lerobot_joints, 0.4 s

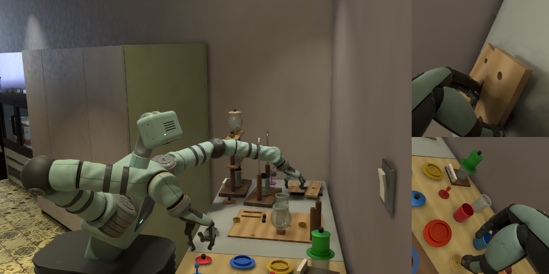R joints 70 143 -42 134 139 -49 20, 420 -342 199, -1 2 -100, 97 26 0, 19, tips 13 18 104, 13 61 105, 5 37 62. L joints 99 83 -105 44 127 -39 -16, 655 671 43, 0 36 -93, -100 -3 -1, 51, tips 13 -7 105, 18 -72 105, 3 -70 105. Torso joints 93. Base. Camera 650 -1364 697, -20 96 -20, 98 20 -3
{"right_j1.pos": 69.9, "right_j2.pos": 142.7, "right_j3.pos": -42.3, "right_j4.pos": 133.8, "right_j5.pos": 139.4, "right_j6.pos": -48.5, "right_j7.pos": 20.1, "right_grip.pos": 23, "right_thumb_x.pos": 12.6, "right_thumb_y.pos": 17.7, "right_thumb_z.pos": 104.0, "right_index_x.pos": 13.2, "right_index_y.pos": 60.8, "right_index_z.pos": 105.3, "right_middle_x.pos": 4.8, "right_middle_y.pos": 37.0, "right_middle_z.pos": 61.7, "left_j1.pos": 98.7, "left_j2.pos": 83.4, "left_j3.pos": -105.2, "left_j4.pos": 43.9, "left_j5.pos": 127.1, "left_j6.pos": -38.6, "left_j7.pos": -16.1, "left_grip.pos": 63, "left_thumb_x.pos": 12.9, "left_thumb_y.pos": -7.4, "left_thumb_z.pos": 104.6, "left_index_x.pos": 17.6, "left_index_y.pos": -72.0, "left_index_z.pos": 105.3, "left_middle_x.pos": 3.2, "left_middle_y.pos": -69.6, "left_middle_z.pos": 105.0, "t1.pos": 92.6, "forward.pos": 0.0, "left.pos": 0.0, "turn_left.pos": 0.0}

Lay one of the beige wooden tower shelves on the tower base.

{"right_j1.pos": 69.3, "right_j2.pos": 142.3, "right_j3.pos": -42.4, "right_j4.pos": 133.9, "right_j5.pos": 138.6, "right_j6.pos": -47.9, "right_j7.pos": 20.3, "right_grip.pos": 23, "right_thumb_x.pos": 12.8, "right_thumb_y.pos": 18.1, "right_thumb_z.pos": 104.1, "right_index_x.pos": 13.1, "right_index_y.pos": 60.6, "right_index_z.pos": 105.3, "right_middle_x.pos": 4.8, "right_middle_y.pos": 37.1, "right_middle_z.pos": 62.0, "left_j1.pos": 109.2, "left_j2.pos": 85.2, "left_j3.pos": -105.8, "left_j4.pos": 42.7, "left_j5.pos": 122.4, "left_j6.pos": -50.7, "left_j7.pos": -7.1, "left_grip.pos": 45, "left_thumb_x.pos": 14.8, "left_thumb_y.pos": -34.0, "left_thumb_z.pos": 100.3, "left_index_x.pos": 16.9, "left_index_y.pos": -53.4, "left_index_z.pos": 103.1, "left_middle_x.pos": 4.1, "left_middle_y.pos": -63.8, "left_middle_z.pos": 103.8, "t1.pos": 95.0, "forward.pos": 0.0, "left.pos": 0.1, "turn_left.pos": 0.0}
